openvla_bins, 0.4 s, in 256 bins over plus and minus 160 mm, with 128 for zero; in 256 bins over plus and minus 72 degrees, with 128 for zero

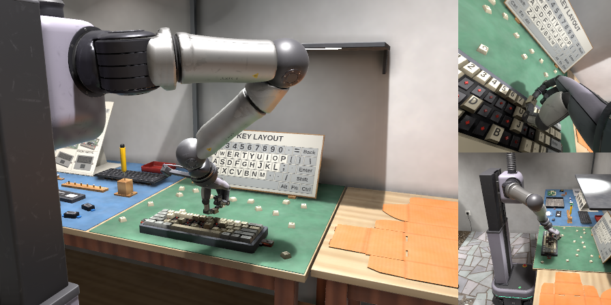R -36 154 1026, 1 97 22, 58 -19 79, 6, tips 15 25 90, 16 51 92, 6 37 56, -8 35 50. Base. Camera 421, -1 -97 -22

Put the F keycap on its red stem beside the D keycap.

91 133 122 128 113 125 0 128 128 128 128 128 128 128 128 128 128 128 128 128 128 128
